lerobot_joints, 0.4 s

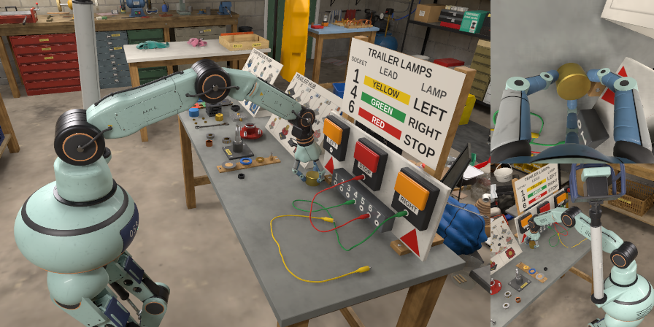R joints -23 60 56 -8 42 23, 659 282 850, 26 6 -96, 96 8 27, 50, tips 0 -32 146, 29 17 146, -28 16 146. Torso joints 288. Base. Camera 430 -835 1545, -2 87 -50, 100 2 1
{"j1.pos": -23.4, "j2.pos": 60.4, "j3.pos": 56.1, "j4.pos": -8.1, "j5.pos": 41.9, "j6.pos": 23.4, "grip.pos": 35, "thumb_x.pos": 0.0, "thumb_y.pos": -31.8, "thumb_z.pos": 146.2, "index_x.pos": 29.3, "index_y.pos": 17.2, "index_z.pos": 146.4, "middle_x.pos": -28.4, "middle_y.pos": 16.2, "middle_z.pos": 146.3, "t1.pos": 288.3, "forward.pos": 0.0, "left.pos": 0.0, "turn_left.pos": 0.0}

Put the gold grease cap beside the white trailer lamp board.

{"j1.pos": -23.5, "j2.pos": 60.3, "j3.pos": 55.9, "j4.pos": -8.4, "j5.pos": 42.2, "j6.pos": 23.2, "grip.pos": 41, "thumb_x.pos": 0.0, "thumb_y.pos": -37.7, "thumb_z.pos": 146.4, "index_x.pos": 34.2, "index_y.pos": 19.6, "index_z.pos": 146.5, "middle_x.pos": -33.0, "middle_y.pos": 19.7, "middle_z.pos": 146.5, "t1.pos": 288.3, "forward.pos": 0.0, "left.pos": 0.0, "turn_left.pos": 0.0}
